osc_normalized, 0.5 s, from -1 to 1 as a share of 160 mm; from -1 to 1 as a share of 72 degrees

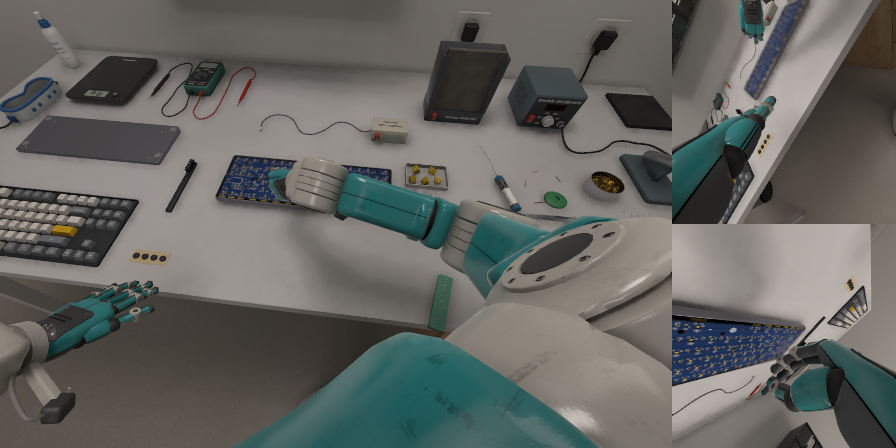R 417 -204 99, 65 -63 -43, 43 77 -48, 2, tips 10 26 80, 15 38 81, 4 39 81, -7 27 43, -14 26 39. L 314 113 112, -7 9 -99, -59 80 12, 19, tips 37 -68 49, 18 -94 64, 3 -101 68, -11 -95 64, -26 -82 55. Head -38 56. Camera 97 -44 477, 44 -34 -83, -61 -79 0

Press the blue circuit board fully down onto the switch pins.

[0.068, -0.035, 0.009, 0.366, -0.188, -0.344, 1.00, 0.005, 0.065, -0.018, -0.001, -0.030, -0.007, -0.002, -0.033, -0.008, 0.000, -0.005, -0.008, -0.002, 0.004, -0.008, 0.000, 0.000, 0.000, 0.000, 0.000, 0.000, 0.40, 0.000, 0.000, 0.000, 0.000, 0.000, 0.000, 0.000, 0.000, 0.000, 0.000, 0.000, 0.000, 0.000, 0.000, 0.000, 0.000, 0.000]
